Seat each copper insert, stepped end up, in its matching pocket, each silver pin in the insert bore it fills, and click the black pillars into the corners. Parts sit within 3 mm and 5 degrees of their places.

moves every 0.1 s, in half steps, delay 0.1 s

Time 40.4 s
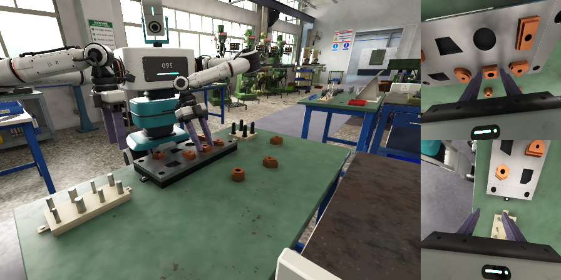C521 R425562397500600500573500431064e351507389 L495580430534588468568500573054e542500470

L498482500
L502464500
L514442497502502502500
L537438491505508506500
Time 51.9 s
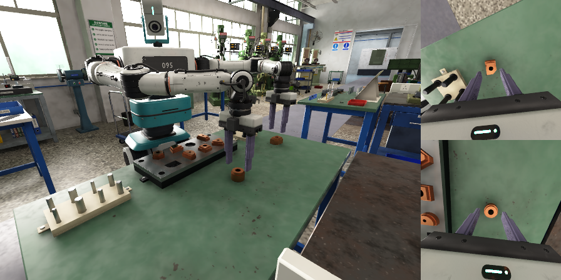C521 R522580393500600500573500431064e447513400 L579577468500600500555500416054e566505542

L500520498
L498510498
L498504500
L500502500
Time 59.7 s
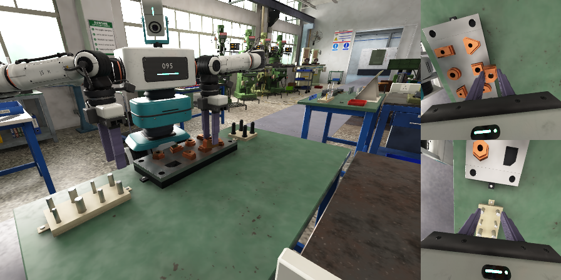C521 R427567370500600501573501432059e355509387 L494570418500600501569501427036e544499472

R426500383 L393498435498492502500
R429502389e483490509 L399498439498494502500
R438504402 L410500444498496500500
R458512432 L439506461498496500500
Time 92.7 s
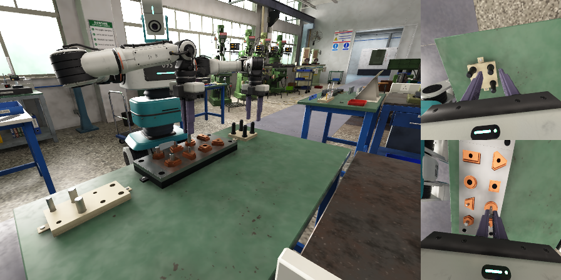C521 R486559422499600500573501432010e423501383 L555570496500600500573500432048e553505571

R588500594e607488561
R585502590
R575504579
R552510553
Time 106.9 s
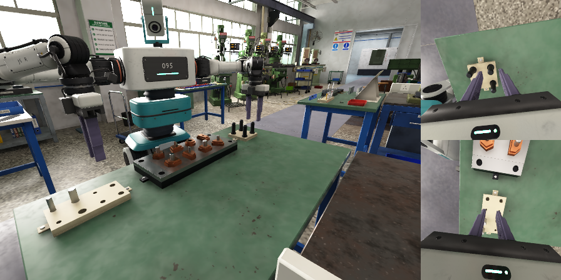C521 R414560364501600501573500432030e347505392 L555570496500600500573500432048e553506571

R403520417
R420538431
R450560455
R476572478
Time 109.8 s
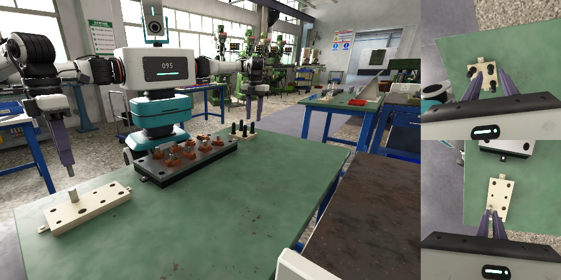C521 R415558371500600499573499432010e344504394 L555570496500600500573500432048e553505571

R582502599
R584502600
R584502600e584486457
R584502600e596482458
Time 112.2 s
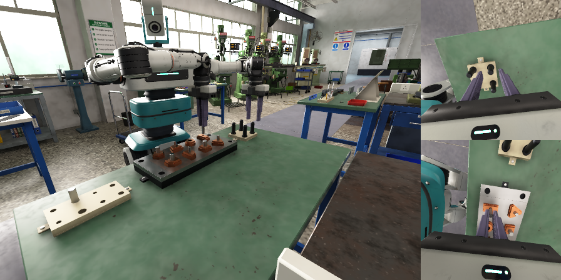C521 R492566461500600500573500432010e448499400 L555570496500600500573500432048e553506571

R500506500
R500512500
R500516500
R500520500
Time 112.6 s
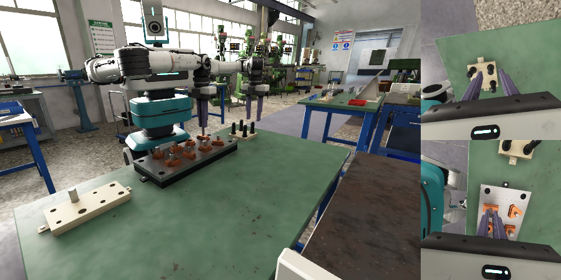C521 R492568461500600500573500432010e448500400 L555570496500600500573500432048e553506571

R500524500
R500528500
R500528500
R500522500
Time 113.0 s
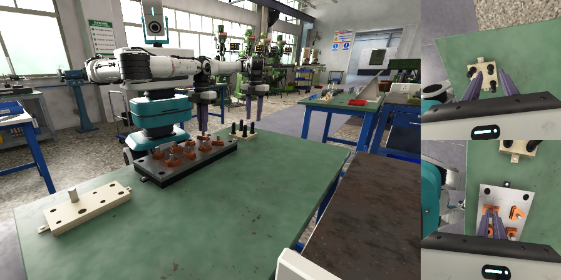C521 R492573461500600500573500432010e448503400 L555570496500600500573500432048e553506571

R500514500
R500508500
hold
hold
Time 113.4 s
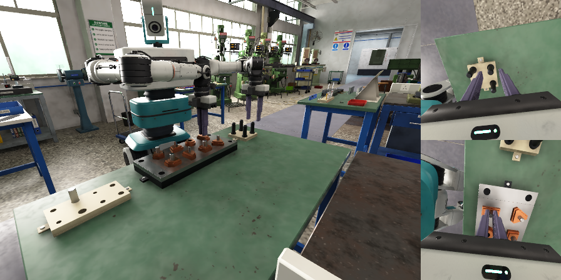C521 R492576461500600500573500432010e448504400 L555570496500600500573500432048e553506571

R500502500500500502520
hold
hold
R500502500
hold
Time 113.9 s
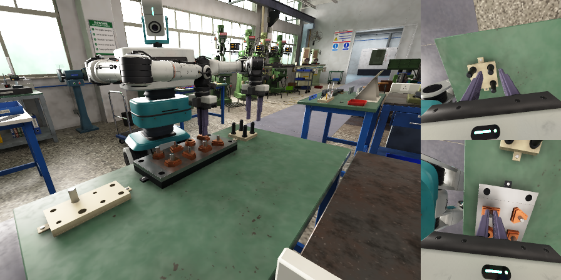C521 R492576461499600500573500432025e448504400 L555570496500600500573500432048e553506571

hold
R496490496e496484498
R489476487500500498500e487478487 Le500500500
R473466466
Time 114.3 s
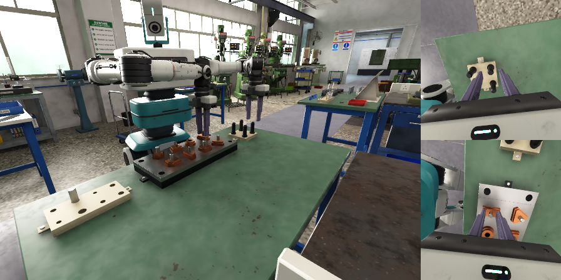C521 R490574460500600500573500432030e447502399 L555570496500600500573500432048e553506571

R449466437
R431478416
R422490405
R416498400
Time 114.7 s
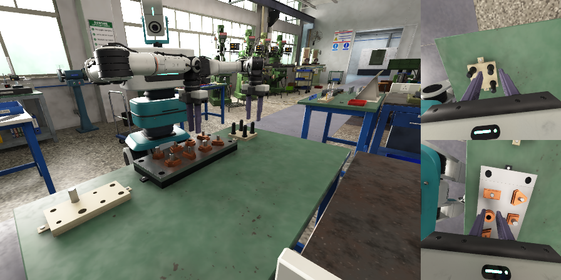C521 R479569445501600500573499432030e427500385 L555570496500600500573500432048e553506571

R416500400
R416500400e361498464
R416500400
R416500400
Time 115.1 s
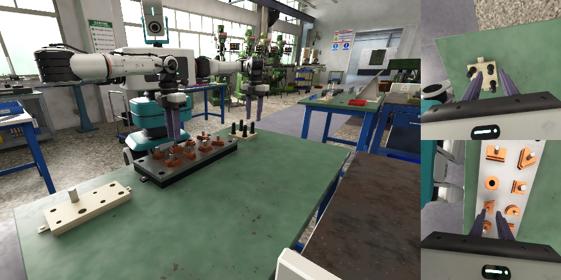C521 R460568423501600500573499432030e396501377 L555570496500600500573500432048e553506571

R416502400
R416502398
R416500398
R416500400
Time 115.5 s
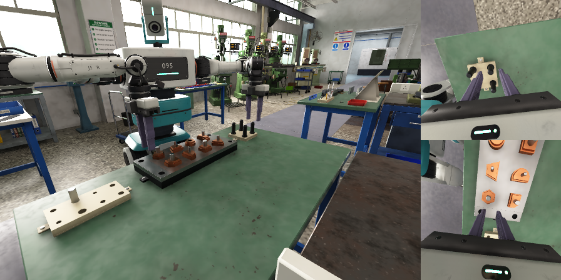C521 R441569401501600501573500432030e365503382 L555570496500600500573500432048e553506571

R416500400
R418500399
R418500399
R420502403
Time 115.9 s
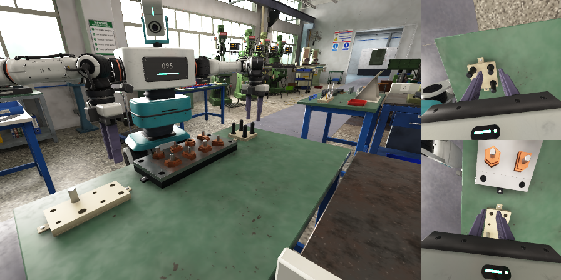C521 R423568379501600501573500432030e346505392 L555570496500600500573500432048e553506571

R426504409
R440514429
R464532457
R484544479
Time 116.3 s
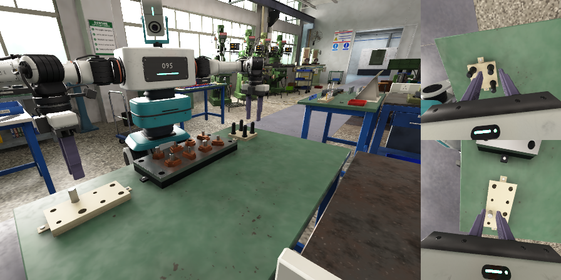C521 R407572362501600501573500432030e341506397 L555570496500600500573500432048e553506571

R497550492
R500542498
R500526500
R502512500
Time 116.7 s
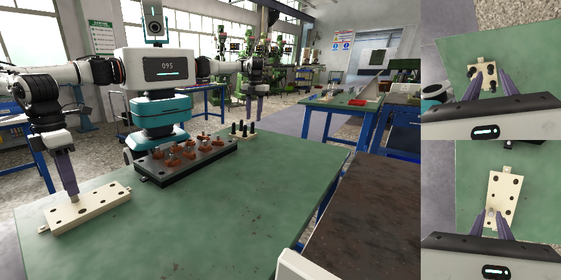C521 R406580361500600500573500432030e341507397 L555570496500600500573500432048e553506571

R502504500
hold
hold
R500500500500500500470
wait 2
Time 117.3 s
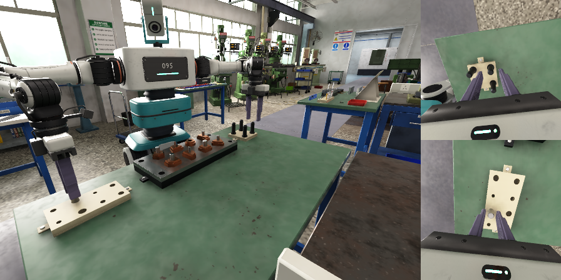C521 R406581361500600500573500432030e341507397 L555570496500600500573500432048e553506571

hold
hold
hold
R500494500
R500482500
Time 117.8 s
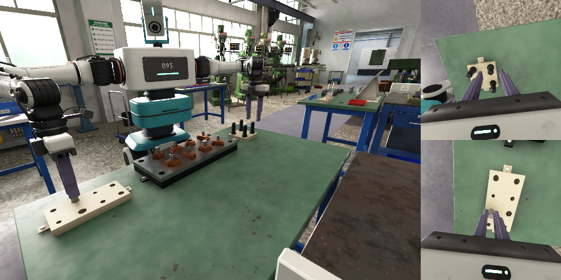C521 R406581361500600500573500432017e341507397 L555570496500600500573500432048e553506571

R503454506
R511420515e502482498 Le500500498
R531408539
R558416569
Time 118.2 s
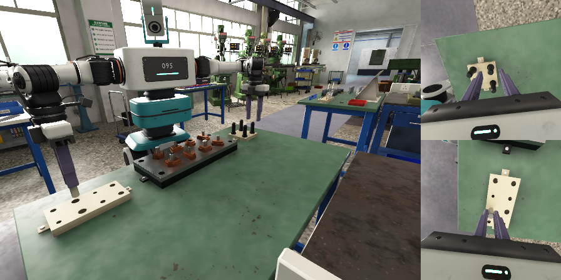C521 R408568363501600500573499432017e342504396 L555570496500600500573500432048e553506571

R574444591
R583474604
R589494610
R591500610e586478453
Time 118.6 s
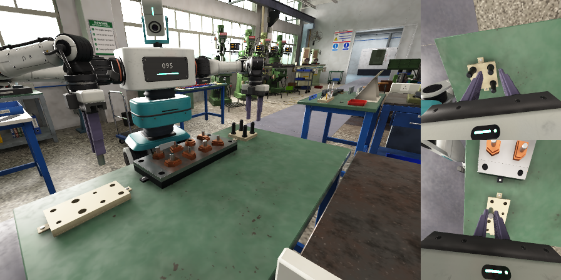C521 R425558383500600499573499432017e354502388 L555570496500600500573500432048e553506571

R591502610
R591502612
R591502612
R591502612
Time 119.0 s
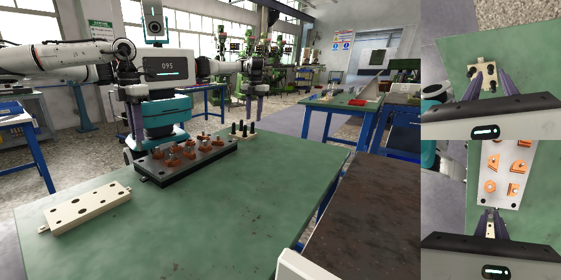C521 R446558407499600499573500432017e381497378 L555570496500600500573500432048e553506571

R591502612e654478501
R591500612e655476519
R587502608e644484533
R584504602e633490546
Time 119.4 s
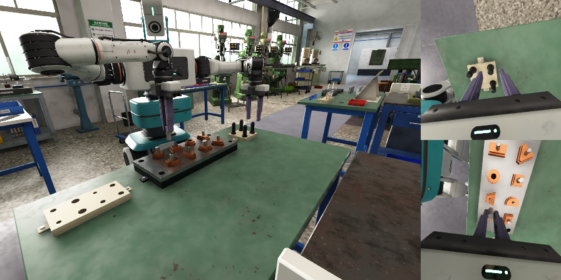C521 R468558434499600499573500432017e415492382 L555570496500600500573500432048e553506571

R567508580
R542516550
R520526526
R507528511
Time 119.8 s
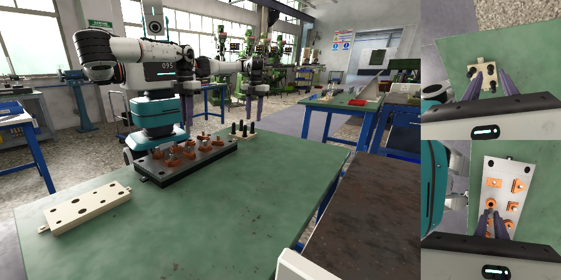C521 R478561446500600499573500432017e430493388 L555570496500600500573500432048e553506571

R502522502
R500514500
R500508500
hold
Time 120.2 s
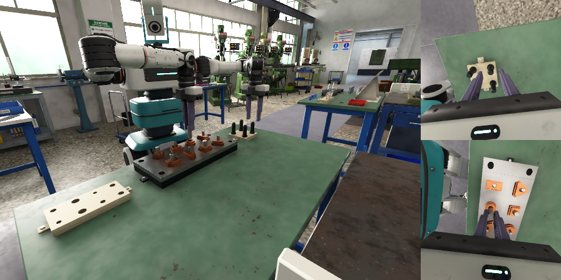C521 R478565446500600500573500432017e431495388 L555570496500600500573500432048e553506571

hold
hold
R500504500 L498504500500500500488
R500512500 L498510500
R500518502 L498518500
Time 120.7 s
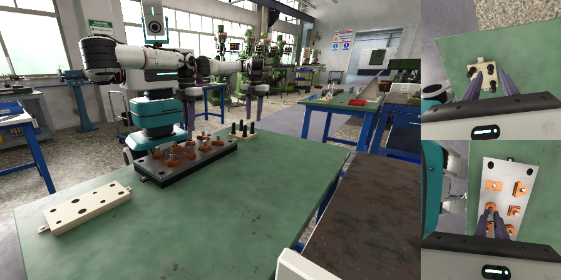C521 R478567446500600500573500432017e431496388 L555570496500600500573500432048e553506571

R500520502 L498522500
R500524500 L498526500
R500528500 L498528500
R500526500 L500526500
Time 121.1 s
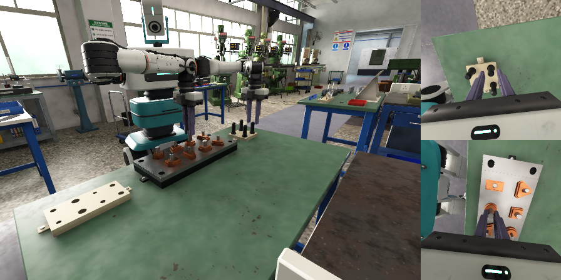C521 R478572446500600500573500432017e432499388 L555576496500600500573500432036e553506571

R500522500 L500524500
R500514500 L500518500
R500506500 L500512500
R500502500
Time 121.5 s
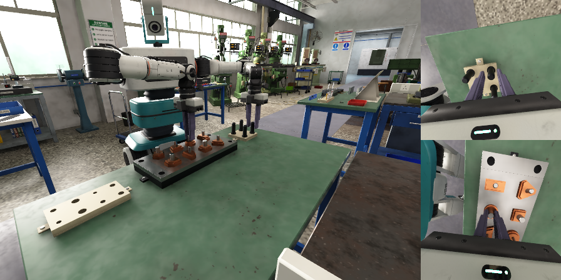C521 R478576446500600500573500432017e432501388 L554580496500600500573500432036e554506570

hold
L500500500
hold
R500502500500502502515 L500500500500500500464
R500502500500502502513
R500502500500500500500
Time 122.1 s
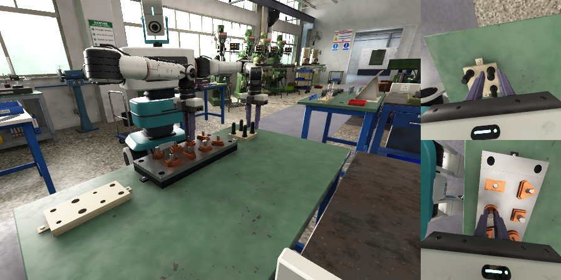C521 R478576446499600500573501431017e432501388 L555581496500600500573500432036e554506570

hold
hold
hold
R500498500 L500498500
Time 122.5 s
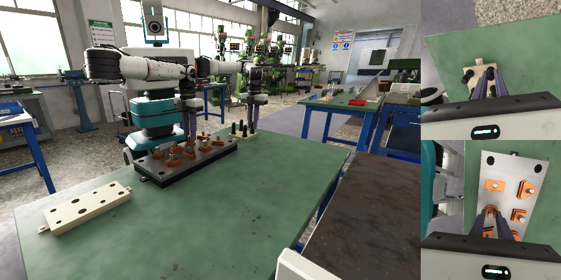C521 R478576446499600500573500432030e432501388 L555581496500600500573500432019e554506570

R500486500 L500488500
R500468498 L500470500
R493440489 L498436500
R482420476e465452487 L495410494
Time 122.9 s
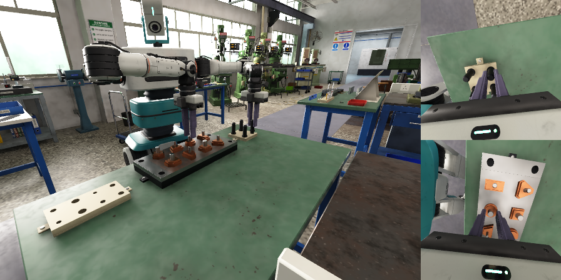C521 R477569445500600500573500432030e430497387 L554573496500600500573500432019e553506571

R458434446e430464472 L478418472500496500500
R435462416e391484458 L460440448500490500500
R421484397500500500500 L443466421502486500500
R415496390 L428488401502484500500
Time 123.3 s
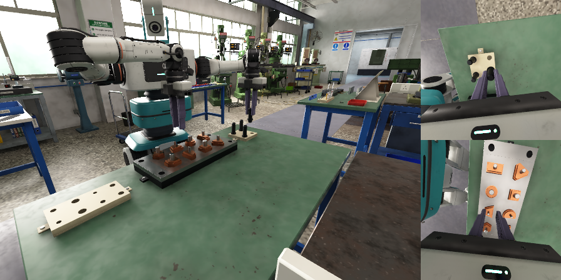C521 R464558429500600500573500431030e407492380 L546560485500600500578500437019e561502558

R415500388 L421500393500482500500
R413500388 L421500393498482502500
R413502388 L424502401498482502500e511482368
R413502388 L431506412498484500500e498484379
